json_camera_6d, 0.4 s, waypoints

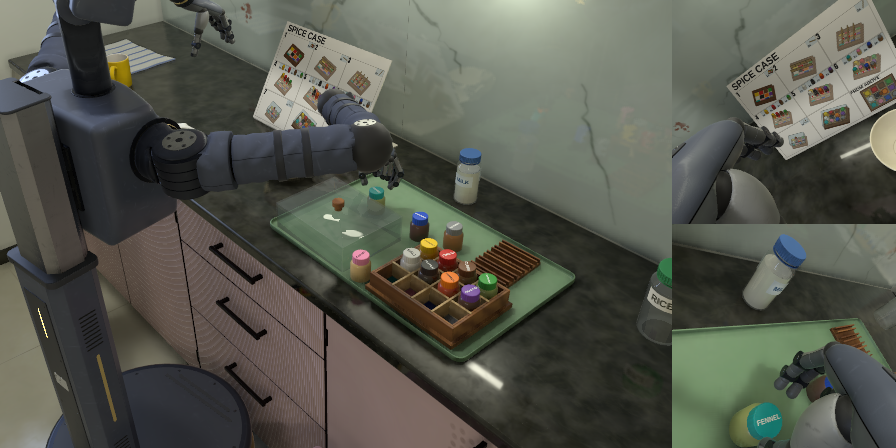R 100 -101 1677, 0 83 56, 99 9 -12, 46, tips 15 16 125, 24 77 126, 6 77 126, -9 40 66, -22 39 60. L -301 -437 1732, 0 82 57, -64 44 -63, 96, tips 15 12 123, 21 -106 124, 4 -106 125, -13 -107 122, -28 -104 102. Base. Camera 960, 0 -82 -57
{"right": {"position": [0.100, -0.101, 1.677], "rotation": [0.145, -0.558, 0.817, 0.989, 0.086, -0.117], "gripper": 0.046, "thumb": [0.015, 0.016, 0.125], "index": [0.024, 0.077, 0.126], "middle": [0.006, 0.077, 0.126], "ring": [-0.009, 0.040, 0.066], "little": [-0.022, 0.039, 0.060]}, "left": {"position": [-0.301, -0.437, 1.732], "rotation": [0.772, 0.361, -0.523, -0.635, 0.440, -0.635], "gripper": 0.096, "thumb": [0.015, 0.012, 0.123], "index": [0.021, -0.106, 0.124], "middle": [0.004, -0.106, 0.125], "ring": [-0.013, -0.107, 0.122], "little": [-0.028, -0.104, 0.102]}, "base": [0.000, 0.000, 0.000]}

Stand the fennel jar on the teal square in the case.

{"right": {"position": [0.099, -0.082, 1.690], "rotation": [0.145, -0.558, 0.817, 0.989, 0.085, -0.117], "gripper": 0.028, "thumb": [0.015, 0.025, 0.125], "index": [0.024, 0.067, 0.126], "middle": [0.006, 0.067, 0.126], "ring": [-0.009, 0.040, 0.066], "little": [-0.021, 0.039, 0.060]}, "left": {"position": [-0.301, -0.437, 1.732], "rotation": [0.772, 0.361, -0.523, -0.635, 0.440, -0.634], "gripper": 0.096, "thumb": [0.015, 0.012, 0.123], "index": [0.021, -0.106, 0.124], "middle": [0.004, -0.106, 0.125], "ring": [-0.013, -0.107, 0.122], "little": [-0.028, -0.104, 0.102]}, "base": [0.000, 0.000, 0.000]}
